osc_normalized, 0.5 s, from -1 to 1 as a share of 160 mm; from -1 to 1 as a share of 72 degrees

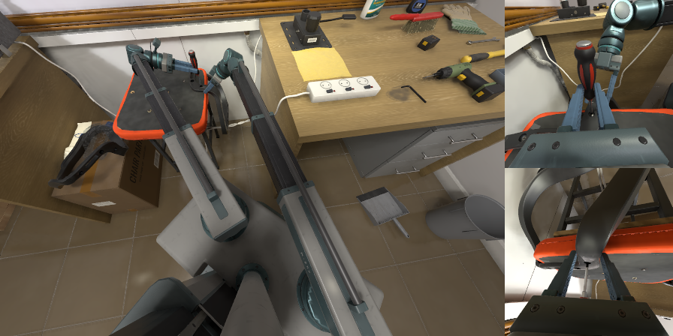R 508 692 592, -21 64 -74, -94 -35 -4, 47. L 491 731 688, 67 -66 -33, -70 -71 0, 20. Camera 12 40 1211, 36 27 -89, 59 -81 0

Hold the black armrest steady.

[0.001, -0.001, 0.000, 0.000, 0.000, 0.000, 0.05, 0.016, -0.019, 0.007, -0.007, 0.004, 0.686, 1.00]
